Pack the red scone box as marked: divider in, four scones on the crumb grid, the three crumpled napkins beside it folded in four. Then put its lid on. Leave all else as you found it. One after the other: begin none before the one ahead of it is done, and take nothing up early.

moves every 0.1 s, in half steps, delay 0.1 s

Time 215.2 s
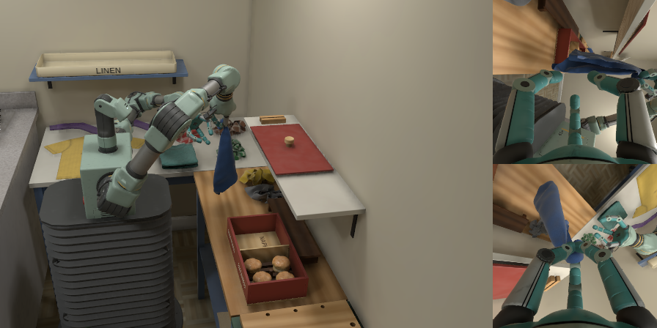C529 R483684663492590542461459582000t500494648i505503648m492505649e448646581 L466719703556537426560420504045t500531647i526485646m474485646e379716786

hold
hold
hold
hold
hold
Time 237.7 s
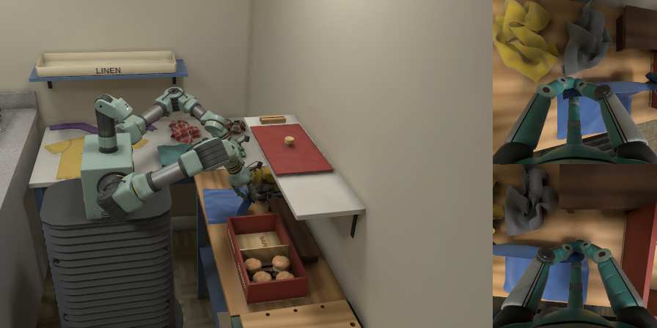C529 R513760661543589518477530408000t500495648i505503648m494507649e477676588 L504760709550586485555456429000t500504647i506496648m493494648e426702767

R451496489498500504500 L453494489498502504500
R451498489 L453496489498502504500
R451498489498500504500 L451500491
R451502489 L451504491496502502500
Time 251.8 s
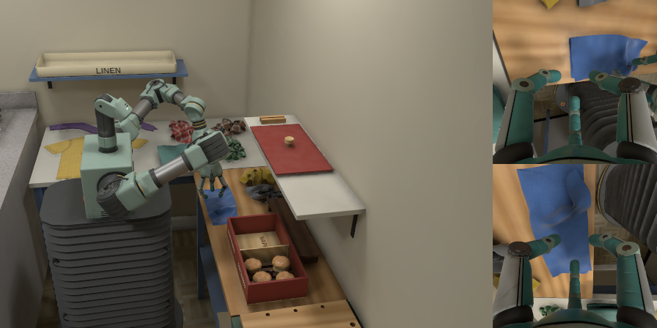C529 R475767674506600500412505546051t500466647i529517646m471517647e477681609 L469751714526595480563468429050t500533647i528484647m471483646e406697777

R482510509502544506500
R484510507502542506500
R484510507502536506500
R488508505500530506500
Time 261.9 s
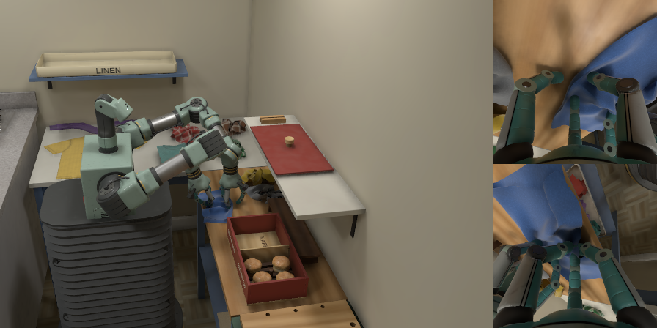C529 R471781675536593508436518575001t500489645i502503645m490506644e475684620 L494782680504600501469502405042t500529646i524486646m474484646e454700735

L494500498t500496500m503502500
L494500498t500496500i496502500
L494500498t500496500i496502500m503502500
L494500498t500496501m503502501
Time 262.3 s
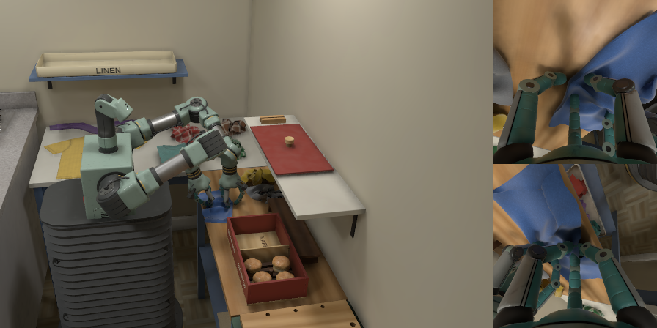C529 R471781675536593508436518575001t500489645i502503645m490506644e475684620 L494782680504600500469502405032t500523646i520488646m477486646e454700735

L492500498t500496501i496502501
Lt500496500i496502500m503502500
L494500498t500495500i496503500m504503500
L494500498t500495500i495503500
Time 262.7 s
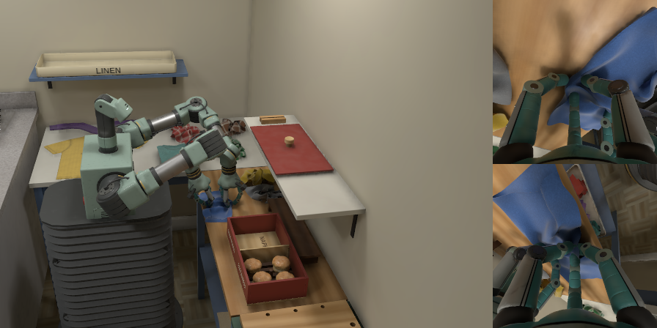C529 R471781675536593508436518575001t500489645i502503645m490506644e475684620 L493782680504600500469502405023t500518647i515491647m481488646e454700735

L494500498t500495500i496503500m503503500
Lt500495500i495503500m504503500
Lt500495500i495503499
Lt500495500i495503499m504503500
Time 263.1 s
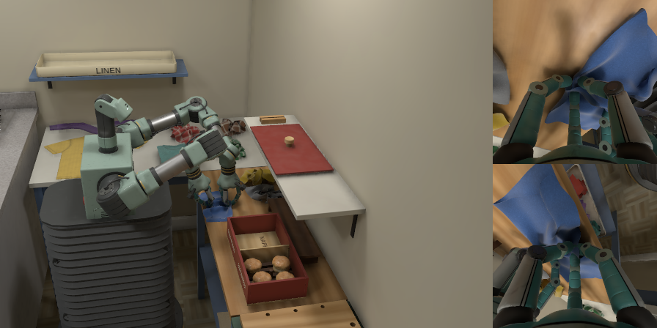C529 R471781675536593508436518575001t500489645i502503645m490506644e475684620 L492782680504600501469502405014t500513647i512493647m484490646e454700735

Lt500495500i494503499m504503500
Lt500500499i494504499m505503499
Lt500500499i498502499m505504499
Lt500493497i492505496m507505497
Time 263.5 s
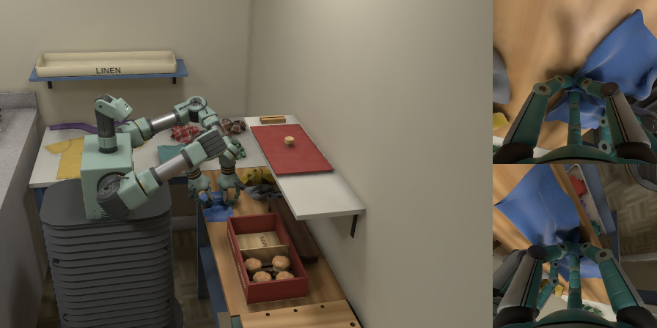C529 R471781675536593508436518575001t500489645i502503645m490506644e475684620 L492782680504600501469502405010t500512647i510494648m486491647e454700735

Lt500484493i483510488m515510490
Lt500478488i474514480m523514483
Lt500478487i472516478m524514482
hold
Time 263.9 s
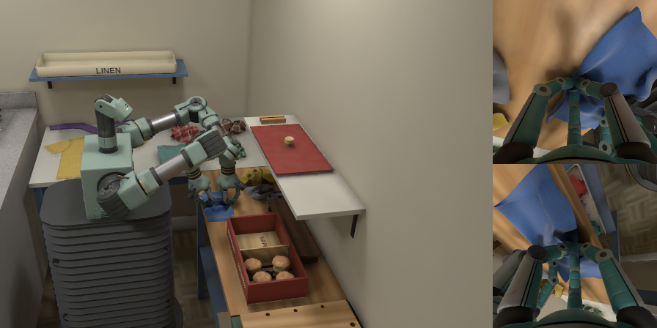C529 R471781675536593508436518575001t500489645i502503645m490506644e475684620 L492782680504600501469502405003t500508646i506494647m490493645e454700735

Li475517479
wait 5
R498494498 L496490500
R498486496 L496478500
R498474496 L496464500
R498462496 L496454498
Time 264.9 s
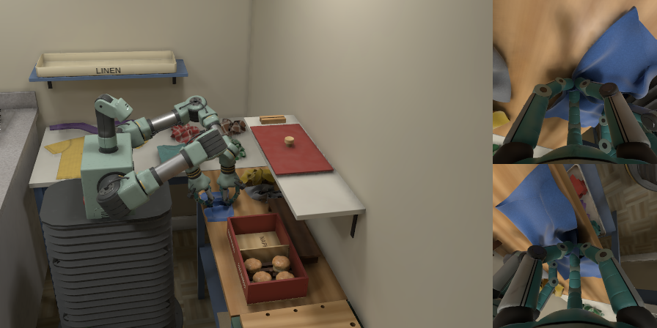C529 R471779675536593508436518575001t500489645i502503645m490506644e474683620 L492779680504600501469502405002t500508646i506494647m491493645e453698735

R498452498 L496448498
R496446498 L496444498
R496442498 L498442498
R498442498 L498442498
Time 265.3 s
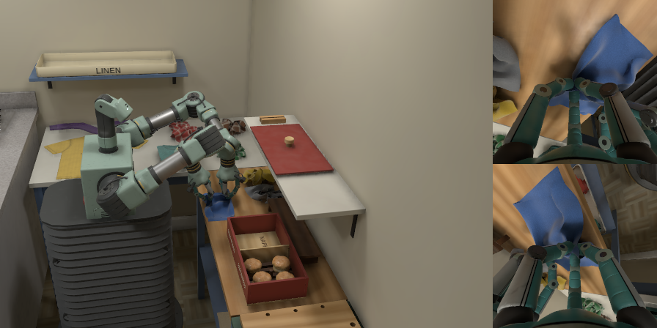C529 R471771675536593508436518575001t500489645i502503645m490506644e472677617 L492771680504600501469502405002t500508646i506494647m491493645e451693736

R498442496500500498500 L498442498
R500442496500498498500 L498442498500498498500
R500442492500496498500 L498442498
R501442488502494498500 L498442498498496496500
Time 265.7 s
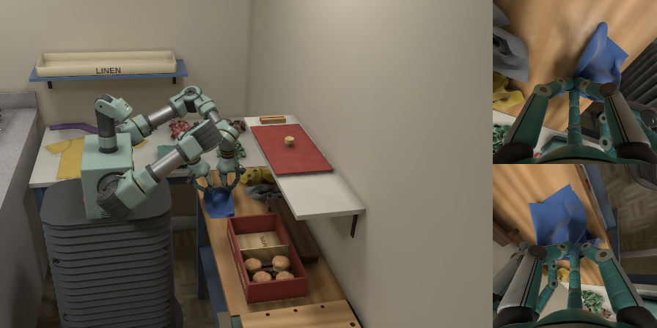C529 R471762675537593508436519574001t500489645i502503645m491506644e471673614 L492762680505600500470502405002t500508646i506494647m491493645e449689735

R501444484502490496500 L498444498498496494500
R503446482502488494500 L498444496496494494500
R503446478500486494500 L496446496496492494500
R505448476500486496500 L496448496496490494500
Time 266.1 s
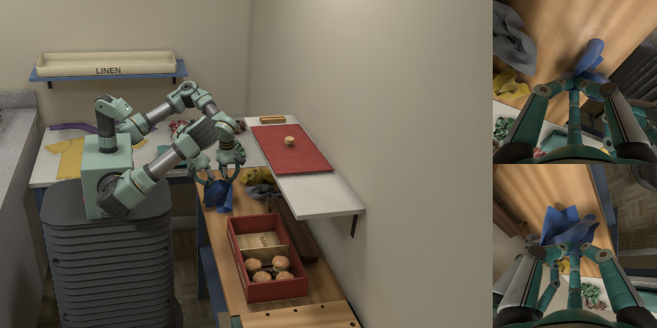C529 R471752672539591512432520570001t500489645i502503645m491506644e468666606 L492752679508600498473501404002t500508646i506494647m491493645e446682736

R508452469500482496500 L496452496494488492500
R512454467500480496500 L498454494492486492500
R516458463500476496500 L498458494490484493500
R518462461498474496500 L496460492490484493500
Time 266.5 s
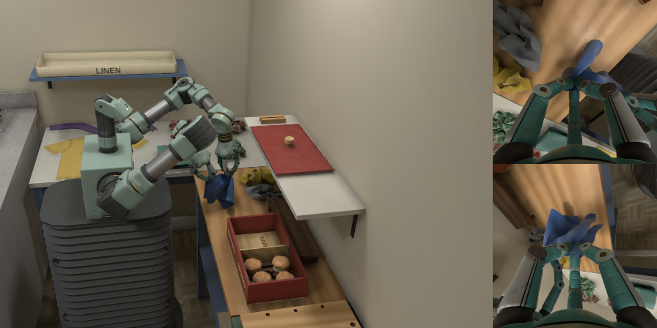C529 R473744667539591516424522562001t500489645i502503645m490506644e466662595 L492744679513599495481497402002t500508646i506494647m491493645e443679738

R522466459498472494500 L495464490490482495500
R526468458496472492500 L495468488490482495500
R526470458496472492500 L495470486490482495500
R528472460494472492500e492496436 L493472484490482493500
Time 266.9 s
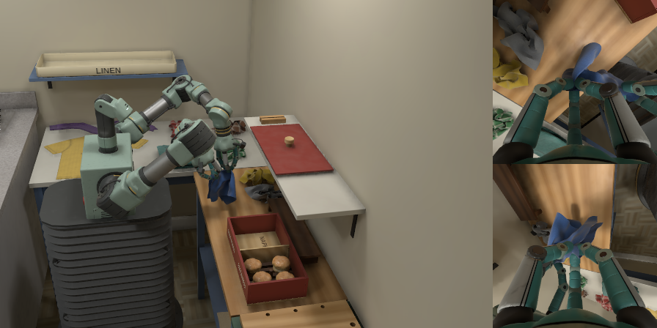C529 R477739661539590520417525550001t500489645i502503645m491506644e466662586 L491739677516598491490492401002t500508646i506494647m491493645e441678740

R530474460492472492500 L493474482492482492500
R532476460489474491500 L493476480492480492500
R534478460489474491500 L493478478492480492500
R536478462489474489500 L493480474492482492500
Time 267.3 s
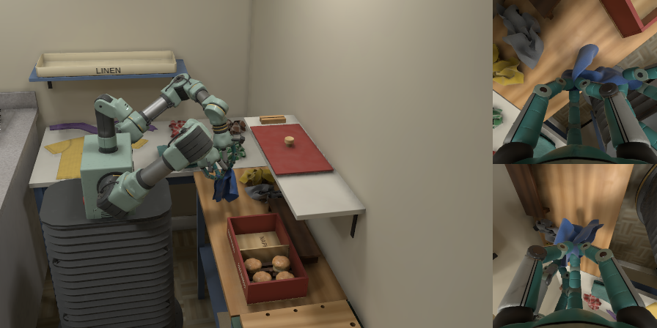C529 R483735653540589522411532532001t500489645i502503645m491506644e464661573 L490734674523597487502486401002t500508646i506494647m491493645e439677740

R538480462489474491500 L492482470492482492500
R538484464487476491500 L494484468494482494500
R534486468489478491500 L496486470494482494500
R530490472489480491500 L496488472496486494500
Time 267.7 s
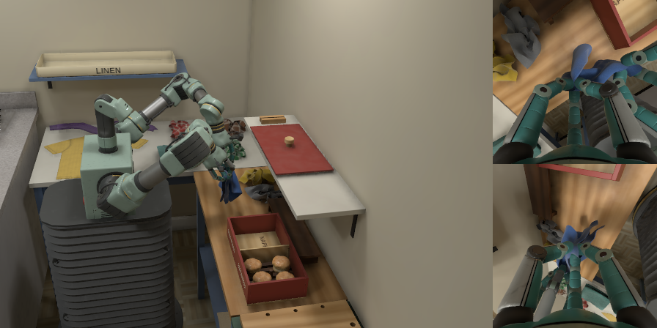C529 R489732648541588523409538518001t500489645i502502645m491506644e463662567 L490732669527595486511482402002t500508646i506494646m491494645e439676739

R525490479494484492500 L497492476496488494500
R519494485494488494500 L495494482498492496500
R510496491 L497496488
hold
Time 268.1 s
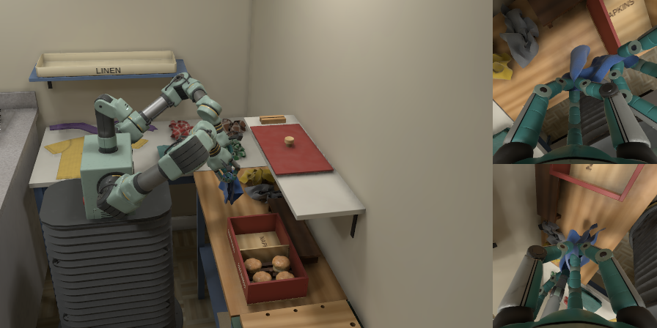C529 R494731644543587523410542507001t500489645i502502645m491506644e462663563 L490731665531594486517480404002t500508646i505494646m491494645e440675737

hold
R498496500
hold
hold
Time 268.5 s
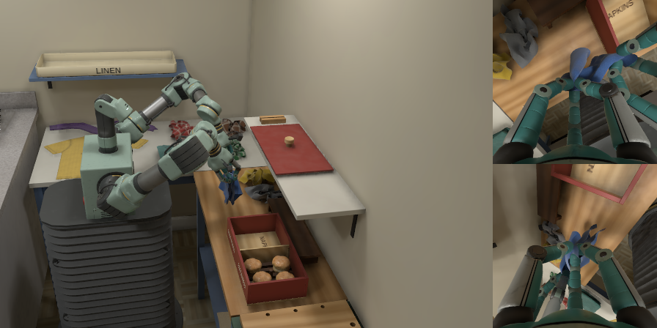C529 R494731644543587523410543507001t500489645i502502645m491506644e462663562 L490731665531594486517480404002t500508646i505494646m491494645e441674736

hold
R498498502 L496498502
L496498504
hold
hold
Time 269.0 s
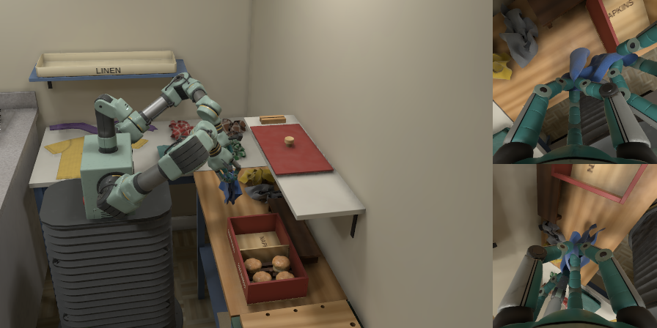C529 R494731644543587523410543507001t500489645i502502645m491506644e462663563 L490731665531594486517480404002t500508646i505494646m491494645e440674736

hold
hold
L498498500494500498500
L498498500490500499500t500484490i481514484m518511488
L496498502484502499500t500499496i497505494m504503496
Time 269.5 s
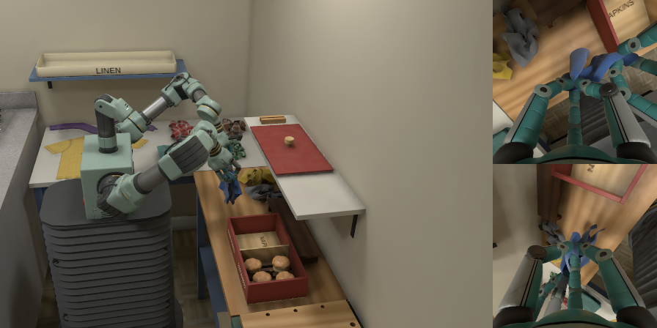C529 R494731644543587523410543507001t500489645i502502645m491506644e462663563 L490731665531594484517478404002t500508646i505494646m491494645e440675738

L496498504478504499500t500513500i512496499m491496501
L496498504474504499500t500517500i516493500m488493502e491540549
L498498506470504500500t500517501i518491502m486491503
L498498504470504500500t500508501i509495502m492495502
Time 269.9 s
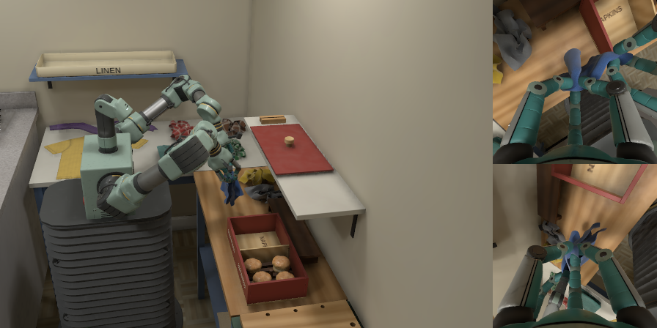C529 R494731644543587523410543507001t500489645i502502645m491506644e462663563 L490731665531591472515466407024t500521646i516490645m483490645e439681745

L498498504474504499500t500501501m497499501
L498498502480504499500
L498498502484504499500m501501500
L494494508488500501500
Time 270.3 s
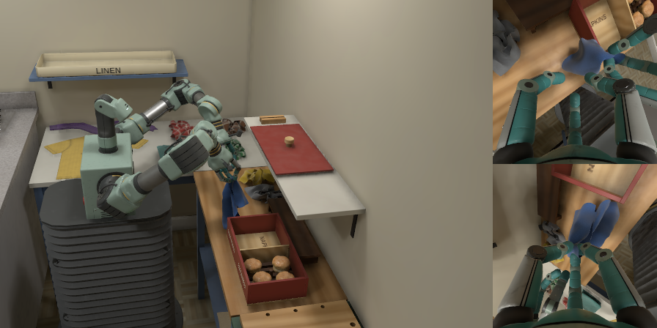C529 R494731644543587523410543507001t500489645i502502645m491506644e462663563 L490731666530586458514453413035t500525647i522487647m477487647e437688751

L489492521488498503500
L482486537488494507500
R496496500500498500500 L475482552484494509500
R494492502498494500500 L471478562483492511500
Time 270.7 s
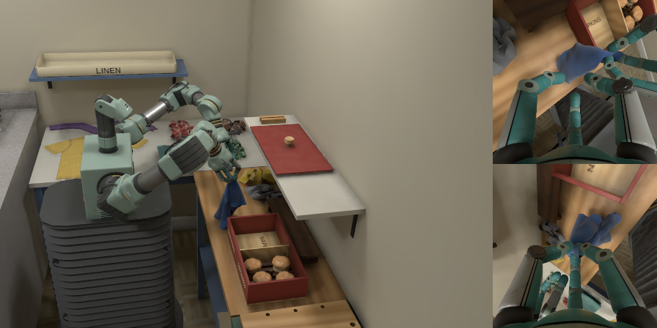C529 R494731644543587523410543507001t500489645i502502645m491506644e462663563 L488730668529583453515448416035t500525647i522487647m478488647e435690755

R494488504498486498500 L468478568479490511500
R492480506494478498500 L468478572479490511500
R490474509494470496500 L466478574477490511500
R487470511490462497500 L466478574477490511500
